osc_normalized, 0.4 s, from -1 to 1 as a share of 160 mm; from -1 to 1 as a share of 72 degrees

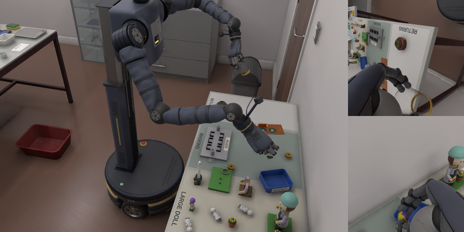R 714 -367 144, 51 40 -76, 61 -79 -1, 14, tips 15 29 124, 24 58 125, 6 58 125, -10 43 56, -22 42 51. L 515 275 153, 57 7 -82, 31 91 29, 44, tips 14 -16 124, 24 -75 125, 6 -76 125, -10 -43 56, -22 -42 51. Base. Camera 584 -1325 986, -22 76 -61, 96 28 0

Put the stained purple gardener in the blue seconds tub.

[0.194, -0.321, -0.170, -0.001, 0.000, -0.100, 0.99, 0.000, 0.000, 0.000, 0.000, 0.000, 0.000, 0.000, 0.000, 0.000, 0.000, 0.000, 0.000, 0.000, 0.000, 0.000, 0.000, 0.000, 0.000, 0.000, 0.000, 0.000, 0.41, 0.000, 0.000, 0.000, 0.000, 0.000, 0.000, 0.000, 0.000, 0.000, 0.000, 0.000, 0.000, 0.000, 0.000, 0.000, 0.000, 0.000, 0.000]
